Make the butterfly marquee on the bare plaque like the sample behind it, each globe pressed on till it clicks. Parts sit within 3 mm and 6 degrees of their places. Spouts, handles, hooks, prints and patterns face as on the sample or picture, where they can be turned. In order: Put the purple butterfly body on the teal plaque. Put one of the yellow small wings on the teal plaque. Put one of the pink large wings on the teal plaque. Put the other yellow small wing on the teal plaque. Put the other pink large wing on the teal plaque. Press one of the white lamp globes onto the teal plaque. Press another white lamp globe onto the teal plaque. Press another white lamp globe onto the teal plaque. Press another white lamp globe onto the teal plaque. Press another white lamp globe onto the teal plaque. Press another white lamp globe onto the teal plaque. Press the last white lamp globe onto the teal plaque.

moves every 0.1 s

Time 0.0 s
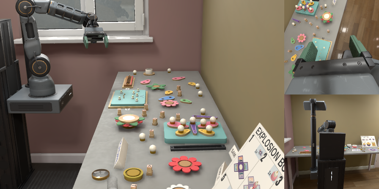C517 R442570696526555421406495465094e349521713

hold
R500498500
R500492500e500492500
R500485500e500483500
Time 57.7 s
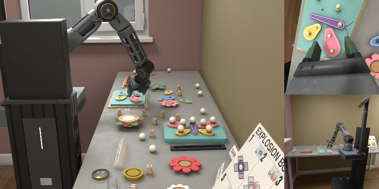C517 R491633691475580555591500541069e458522647

R527478528500514500500
R531490530500517500500
R531498531500518500500
R530501530500518500500
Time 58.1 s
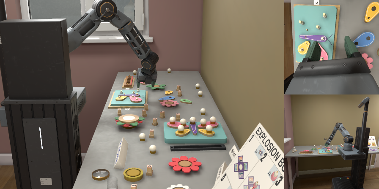C517 R502627702487580559598500521069e457522652

R530501529500518500500
R530501528500518500500
R530502528500518499500
R530504529500518499500
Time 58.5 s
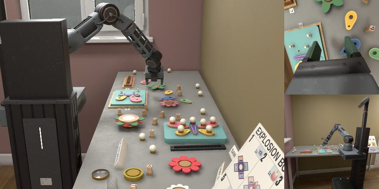C517 R517627717506580560600500490069e459528658

R532506531500519500500
R534508532500518500500
R534511533500513499500
R532514531500508499500
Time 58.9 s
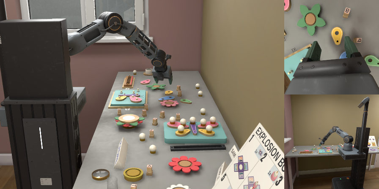C517 R531631731520580557594500466069e463540666

R525513525
R517509516
R508504507
R502502502
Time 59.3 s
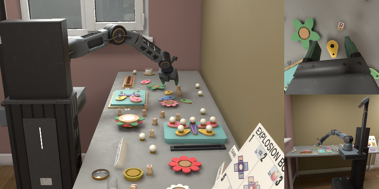C517 R539635738522580556593500463069e466553669

hold
hold
hold
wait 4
R499508500500501500500
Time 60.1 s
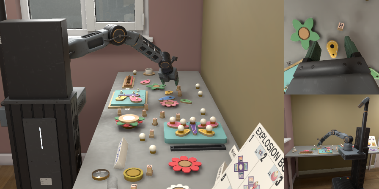C517 R539635738522579557593500463069e466553669

R497517500
R496522500
R498522500
R500518500499501500500
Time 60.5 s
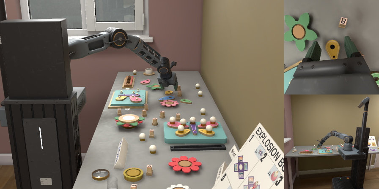C517 R538643738523580556593500463069e466558670

R500513500
R500507500500500500500
R500502500
hold
R500500500500500500473
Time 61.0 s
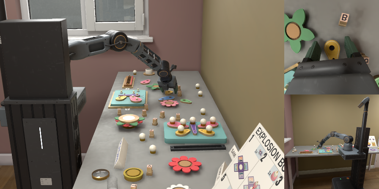C517 R538647738523580556592500462069e467561671

hold
hold
hold
hold
hold
